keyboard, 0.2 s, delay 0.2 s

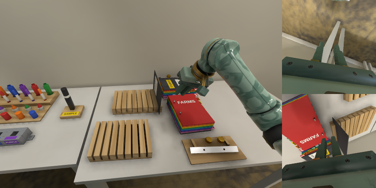R 167 307 418, -26 90 36, -97 -25 -7, 15. L -190 674 84, 17 96 24, -97 21 -13, 28. Base. Head -12 37. Camera 1336, 0 61 80, 100 0 0

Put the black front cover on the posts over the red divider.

R> a22 r2 w6 i1 e1 l4
